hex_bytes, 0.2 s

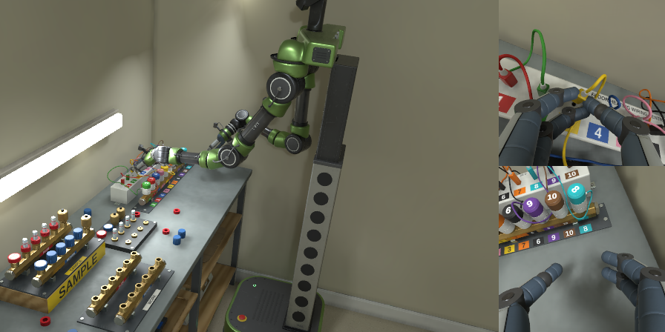R -99 977 2300, -56 82 14, 38 10 92, 50, tips 0 -34 146, 12 33 147, -12 33 147. L -442 1001 2047, -72 66 20, 6 -23 97, 0, tips 0 10 144, 12 -12 145, -12 4 141. Base. Camera 1119, 4 41 91, 99 -10 0

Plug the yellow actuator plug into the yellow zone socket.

8008008008008008009A78008008008008008008008008007EA7EF8067A07CB784FFA800800800800800800800800800800800800
